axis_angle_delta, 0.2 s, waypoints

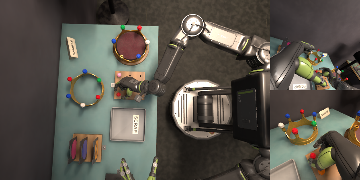R 647 -74 69, 49 42 -76, 67 -75 1, 22, tips 15 21 124, 15 73 126, 6 43 74, -10 41 65, -22 39 59. L 549 193 324, 7 -95 -29, -100 -7 -1, 96, tips 15 12 123, 21 -106 124, 4 -106 125, -13 -107 122, -28 -104 102. Camera 568 6 1053, 0 -10 -100, -100 -1 0

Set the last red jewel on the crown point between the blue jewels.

right position: 0.1 0.0 -0.2; gripper: 2.2; thumb: 0.0 -0.1 0.0; index: 0.0 0.0 0.0; middle: 0.0 0.0 0.0; ring: 0.0 0.0 0.0; little: 0.0 0.0 0.0
left position: 0.0 0.0 0.0; rotation: 0.81 0.58 0.11 0.1
